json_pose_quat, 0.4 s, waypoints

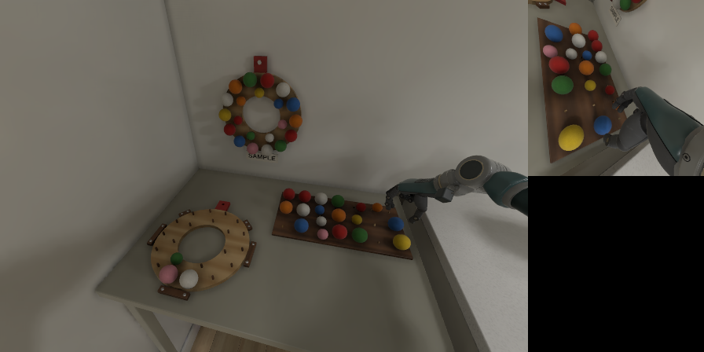R 567 -483 80, 1 0 -100, 91 42 1, 52, tips 15 13 125, 23 80 126, 7 80 125, -10 40 66, -21 39 59. Base. Head -7 36. Camera 140 -17 559, 81 -10 -58, -13 -99 0
{"arm": {"position": [0.567, -0.483, 0.080], "rotation": [0.006, 0.538, 0.843, 0.001], "gripper": 0.052, "thumb": [0.015, 0.013, 0.125], "index": [0.023, 0.080, 0.126], "middle": [0.007, 0.080, 0.125], "ring": [-0.010, 0.040, 0.066], "little": [-0.021, 0.039, 0.059]}, "base": [0.000, 0.000, 0.000], "head": [-0.130, 0.620]}

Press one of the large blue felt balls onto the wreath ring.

{"arm": {"position": [0.565, -0.483, 0.038], "thumb": [0.015, 0.015, 0.125], "index": [0.023, 0.079, 0.126], "middle": [0.007, 0.079, 0.125]}}
